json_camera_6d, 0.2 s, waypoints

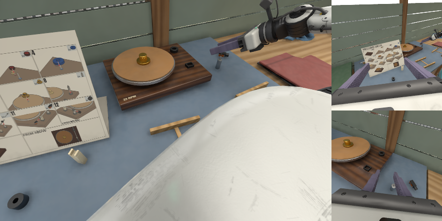R 210 -252 618, -60 -5 80, 67 -57 47, 50. L -380 118 -3, 2 -50 87, 100 -1 -3, 128. Base. Head -45 50. Camera 421, 0 -64 -77
{"right": {"position": [0.210, -0.252, 0.618], "rotation": [-0.430, -0.824, -0.370, 0.674, -0.565, 0.475], "gripper": 0.050}, "left": {"position": [-0.380, 0.118, -0.003], "rotation": [-0.026, -0.869, -0.495, 0.999, -0.014, -0.029], "gripper": 0.128}, "base": [0.000, 0.000, 0.000], "head": [-0.784, 0.873]}

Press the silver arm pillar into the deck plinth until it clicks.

{"right": {"position": [0.243, -0.254, 0.626], "rotation": [-0.405, -0.843, -0.354, 0.718, -0.533, 0.448], "gripper": 0.050}, "left": {"position": [-0.380, 0.118, -0.003], "rotation": [-0.026, -0.869, -0.494, 0.999, -0.014, -0.029], "gripper": 0.128}, "base": [0.000, 0.000, 0.000], "head": [-0.784, 0.873]}
